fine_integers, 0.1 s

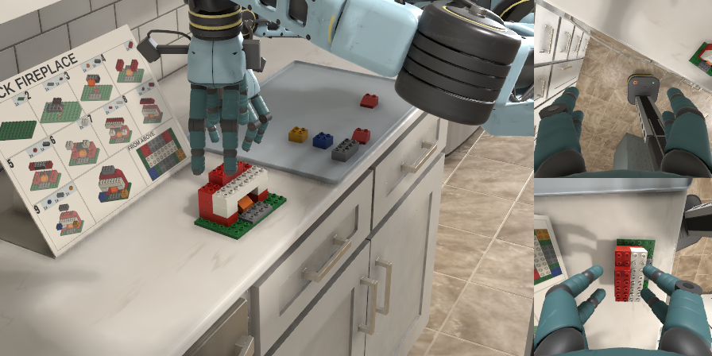R 495 -172 1049, 0 1 -100, -89 45 0, 51, tips 19 -34 131, 19 34 131, -19 33 131, -19 -33 131. L 453 292 1273, 0 0 -100, 0 -100 0, 112, tips 19 66 131, 19 -66 131, -19 -66 131, -19 66 131. Base. Camera 315 1206 1726, 8 -87 -48, -100 -8 -1
49546,-17152,104876,-16408,26687,82,5093,1908,-3353,13067,1857,3361,13079,-1857,3303,13102,-1857,-3330,13114,45289,29205,127333,31381,30,-48,11170,1858,6611,13104,1857,-6609,13104,-1857,-6609,13104,-1857,6615,13101,0,0,0

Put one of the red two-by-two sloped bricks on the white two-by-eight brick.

45675,-23910,105780,-16503,26713,109,5138,1907,-3447,13066,1857,3354,13075,-1857,3372,13102,-1857,-3423,13113,45228,29086,127383,31403,29,-42,11170,1858,6611,13104,1857,-6609,13104,-1857,-6609,13104,-1857,6615,13101,-4,-14,1
